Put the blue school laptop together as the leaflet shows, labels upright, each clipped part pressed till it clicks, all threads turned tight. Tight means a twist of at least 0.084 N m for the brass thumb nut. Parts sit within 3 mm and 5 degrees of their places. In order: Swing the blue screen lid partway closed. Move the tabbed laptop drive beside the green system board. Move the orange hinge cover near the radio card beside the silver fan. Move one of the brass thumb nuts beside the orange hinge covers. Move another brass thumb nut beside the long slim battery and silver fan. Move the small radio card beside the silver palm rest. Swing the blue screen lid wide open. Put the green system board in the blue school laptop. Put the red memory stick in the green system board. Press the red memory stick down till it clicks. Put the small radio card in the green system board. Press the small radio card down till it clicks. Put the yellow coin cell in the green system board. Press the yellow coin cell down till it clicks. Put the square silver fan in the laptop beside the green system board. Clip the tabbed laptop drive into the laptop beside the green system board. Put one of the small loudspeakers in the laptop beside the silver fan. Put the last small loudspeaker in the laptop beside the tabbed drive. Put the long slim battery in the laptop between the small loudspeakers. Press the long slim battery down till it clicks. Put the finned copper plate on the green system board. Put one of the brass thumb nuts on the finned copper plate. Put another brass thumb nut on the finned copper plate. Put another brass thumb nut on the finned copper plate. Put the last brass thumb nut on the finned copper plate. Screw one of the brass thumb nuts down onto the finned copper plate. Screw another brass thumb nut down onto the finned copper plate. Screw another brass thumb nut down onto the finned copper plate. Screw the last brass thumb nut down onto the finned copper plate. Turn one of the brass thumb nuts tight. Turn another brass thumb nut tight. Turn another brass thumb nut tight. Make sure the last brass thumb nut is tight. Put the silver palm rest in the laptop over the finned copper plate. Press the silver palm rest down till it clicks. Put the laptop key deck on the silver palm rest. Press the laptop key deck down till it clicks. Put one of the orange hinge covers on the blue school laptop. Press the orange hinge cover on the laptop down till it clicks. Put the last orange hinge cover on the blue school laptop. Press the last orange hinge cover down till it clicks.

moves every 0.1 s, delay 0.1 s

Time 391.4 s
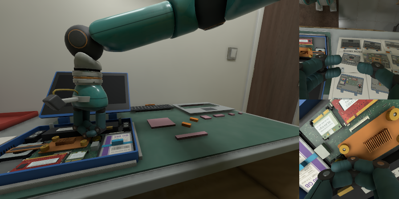C510 R463537306498600500405498530000t500524597i512485611m488488612e535457312 L400478267499600500404499474025t500522629i512480631m488480630e368445206

Rt500502503
R497512500
R497505500
R496497500499499497500t500503504
R491492497500490498500
R490492495500485499500
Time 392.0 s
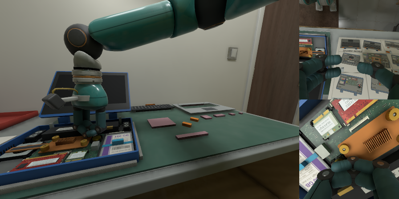C510 R463536306499600499404499528000t500525598i512486612m488488612e534456312 L400478267499600500404499474025t500522629i512480631m488480630e368445205

R496496496t500502504
hold
Rt500501502
hold
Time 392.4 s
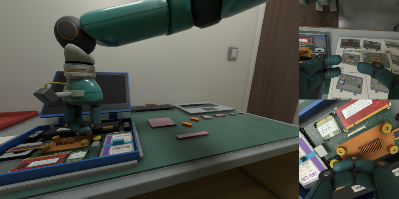C510 R461534304500600499401500517000t500525598i512487612m488489613e533456311 L400478267499600500404499474025t500522629i512480631m488480630e368445205

R500500500500498500500 L500500500
R501499501500492500500
R501498502500485500500t500502504
R501499503500477500500
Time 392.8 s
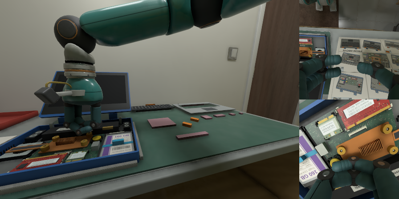C510 R461534305500600499400500508000t500525598i512486612m488488612e534456311 L400478267499600500404499474025t500522629i512480631m488480630e368445205

R502501504500471500500t500503505
R502501505500469500500
R502500505500468500500t500502502e501502501
R502501504500469499500t500501502e501500500
